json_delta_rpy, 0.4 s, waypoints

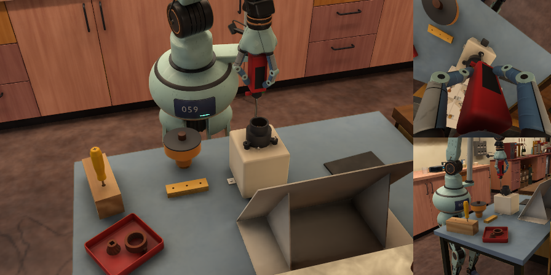R 334 169 310, -1 0 -100, -18 98 1, 40, tips 0 -25 146, 25 16 146, -26 16 146. Base. Camera 1325 11 886, -79 2 -61, 4 100 -3

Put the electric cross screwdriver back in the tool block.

{"arm": {"position": {"x": 0.1, "y": 0.1, "z": 6.2}, "grip": 0.18, "thumb": {"thumb_x": 0.0, "thumb_y": 21.4, "thumb_z": -9.9}, "index": {"index_x": -38.7, "index_y": -15.3, "index_z": -24.1}, "middle": {"middle_x": 37.7, "middle_y": -16.7, "middle_z": -24.0}}, "base": {"forward": -0.1, "left": 0.2, "turn_left": 0.0}}
